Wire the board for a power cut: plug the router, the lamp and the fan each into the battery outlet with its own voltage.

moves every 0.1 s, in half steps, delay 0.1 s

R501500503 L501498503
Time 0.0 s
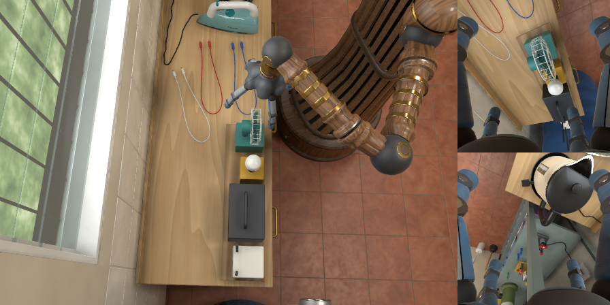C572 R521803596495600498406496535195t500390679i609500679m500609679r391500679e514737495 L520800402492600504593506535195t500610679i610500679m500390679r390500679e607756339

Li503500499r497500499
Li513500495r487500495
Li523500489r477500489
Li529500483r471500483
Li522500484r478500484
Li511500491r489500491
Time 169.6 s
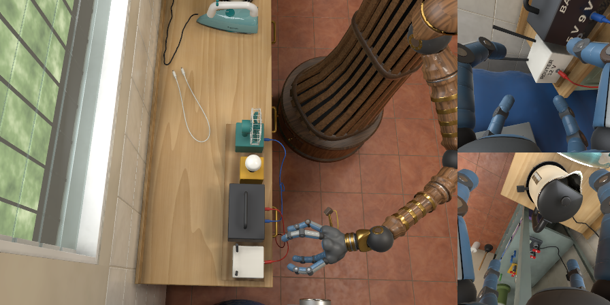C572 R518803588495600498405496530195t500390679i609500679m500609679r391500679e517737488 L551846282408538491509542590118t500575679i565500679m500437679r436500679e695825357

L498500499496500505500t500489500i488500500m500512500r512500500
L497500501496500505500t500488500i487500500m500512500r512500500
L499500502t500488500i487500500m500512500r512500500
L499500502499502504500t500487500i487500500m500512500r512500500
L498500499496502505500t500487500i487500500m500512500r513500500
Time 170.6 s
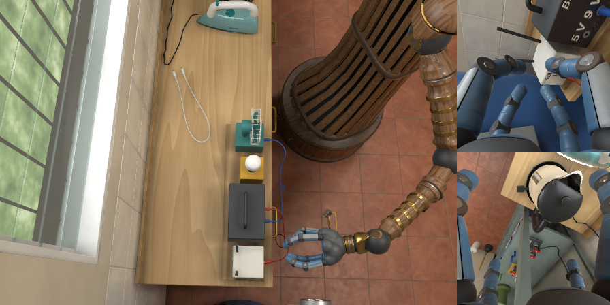C572 R518803588495600498405496530195t500390679i609500679m500609679r391500679e517737488 L549847281405530491507548587045t500535679i530500679m500470679r470500679e691833361

L498500499499500504500t500492496i483500493m500517493r517500493
L497500501496500505500t500499500i499500500m500499500r500501500
L497500501496500505500t500494499i495500498m500505498r505500498
L498500499496500505500t500489495i488500493m500512493r512500493
Lt500500502i507500503m500494503r494500503
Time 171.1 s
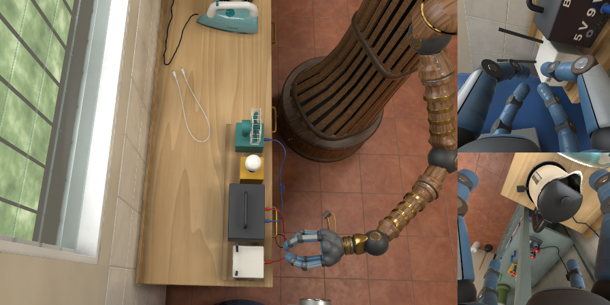C572 R518803588495600498405496530195t500390679i609500679m500609679r391500679e517737488 L548848280404526491505551586027t500526677i520500676m500479675r480500676e688836362

L499498502499500502500i511500505
Lt500506504
hold
hold
L497506497497500501500r499500500
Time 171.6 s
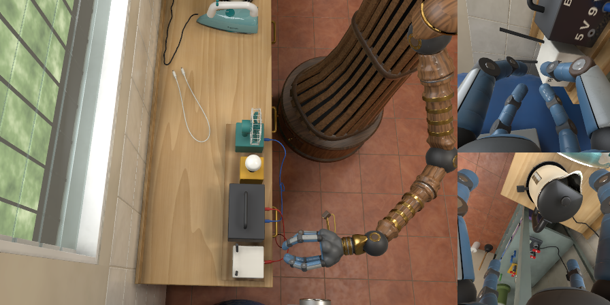C572 R518803588495600498405496530195t500390679i609500679m500609679r391500679e517737488 L548848280403524491505551586036t500528679i527500679m500472679r473500679e687837363

L489520488493502502500e477504495
L481536481489502503500
L477548474482502503500
L476556476484500505500
L481556481488500505500
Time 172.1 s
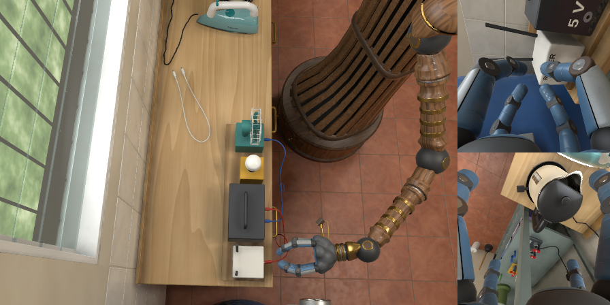C572 R518803588495600498405496530195t500390679i609500679m500609679r391500679e517737488 L544857275403521491505560580036t500528679i527500679m500472679r472500679e679840363

L488550492
L494540498497498501500e478510504
L499534502498498499500
L501528504
L501524504
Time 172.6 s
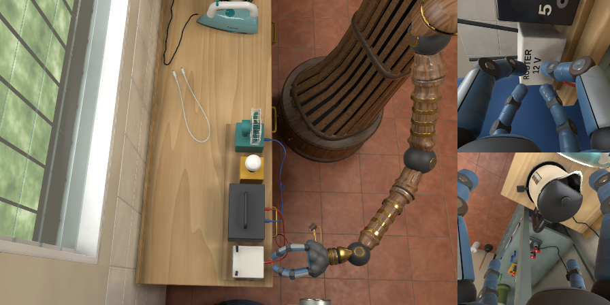C572 R518803588495600498405496530195t500390679i609500679m500609679r391500679e517737488 L541870272402519490504563577036t500528679i527500679m500472679r472500679e670845364

L501526504
L500524506
L500520506
L503512505
hold
